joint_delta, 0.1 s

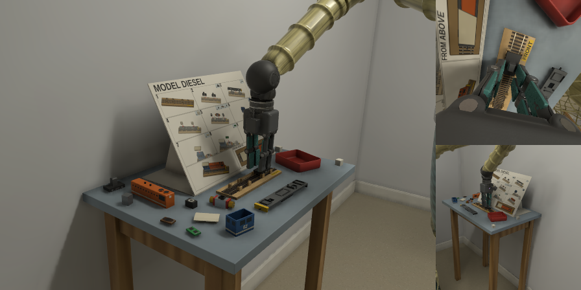R joints 125 53 31 126 -90 -55 -14, 568 -295 50, 0 -1 -100, -98 22 0, 24. Torso joints 673. Camera 268 616 395, 40 -86 -30, -90 -43 1

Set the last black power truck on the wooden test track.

R512494519502525482499500
